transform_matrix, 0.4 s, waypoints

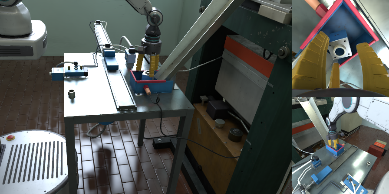R 605 -107 78, 0 0 -100, -87 50 0, 66. Camera 267 -1125 564, 27 82 -50, 96 -26 10
matrix: -0.497 -0.868 0.001 0.605 -0.868 0.497 -0.001 -0.107 0.000 -0.001 -1.000 0.078; gripper: 0.066

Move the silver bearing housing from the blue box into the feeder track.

matrix: -0.504 -0.862 0.047 0.610 -0.864 0.504 -0.009 -0.110 -0.016 -0.045 -0.999 0.078; gripper: 0.065
